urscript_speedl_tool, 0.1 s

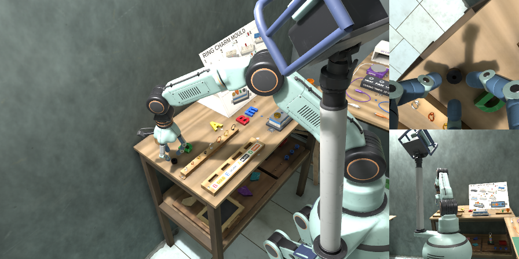R -166 867 821, 0 100 1, 42 -1 91, 34, tips 0 -25 146, 22 12 146, -21 13 146. Base. Camera 923, -6 68 73, 100 9 0

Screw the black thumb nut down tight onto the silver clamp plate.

speedl(in_tool([-0.024, 0.018, 0.093, 0.00, 0.00, 0.00]), a=5)
rq_move(195)
set_thumb([0.000, 0.000, 0.000])
set_index([0.000, 0.000, 0.000])
set_middle([0.000, 0.000, 0.000])
set_base([0.000, 0.000, 0.00])
